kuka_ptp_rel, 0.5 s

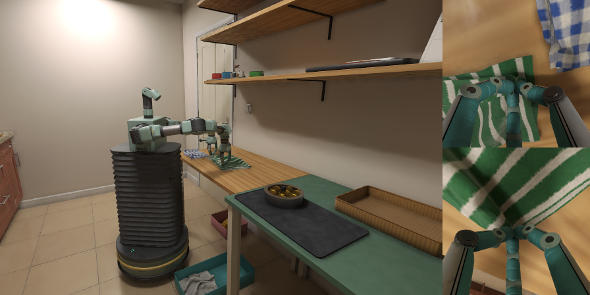R joints 101 5 -110 72 -100 90 -93, 557 14 46, 1 0 -100, 65 -76 0, 2, tips 0 -13 142, 7 -1 146, -7 -2 145. L joints 81 55 -79 117 -133 118 155, 435 272 45, 0 0 -100, -69 73 0, 2, tips 0 6 146, 10 -6 141, -5 -9 146. Torso joints 260. Base. Camera 632 -1552 546, -6 97 -24, 100 7 1

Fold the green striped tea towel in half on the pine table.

R: PTP_REL {A1 -0.95, A2 1.14, A3 -0.25, A4 3.29, A5 -1.11, A6 -1.68, A7 3.03}
R: GRIP(17.1)
L: PTP_REL {A1 -2.30, A2 0.46, A3 0.11, A4 2.36, A5 -1.04, A6 -1.29, A7 2.44}
L: GRIP(15.2)
